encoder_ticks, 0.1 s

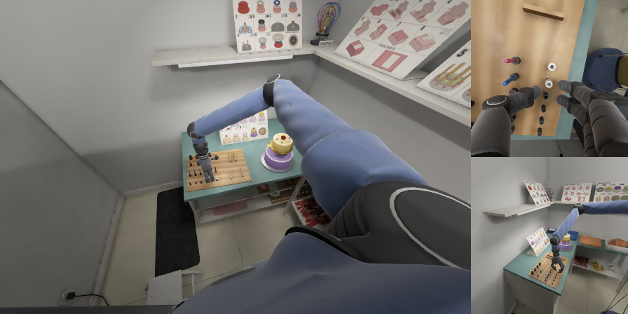R joints 85 29 -118 88 -64 1 -19, 751 -186 66, -11 -3 -99, -98 19 10, 28, tips 0 -26 177, 15 25 178, -15 24 178. Torso joints 916. Base. Camera 129 -44 912, 60 -32 -73, -48 -88 0
3019,2375,706,3052,1317,2060,1830,28,0,-26,177,15,25,178,-15,24,178,916,0,0,2048

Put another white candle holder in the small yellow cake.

3016,2374,705,3049,1318,2059,1829,27,0,-24,177,15,22,178,-15,22,178,916,0,0,2048
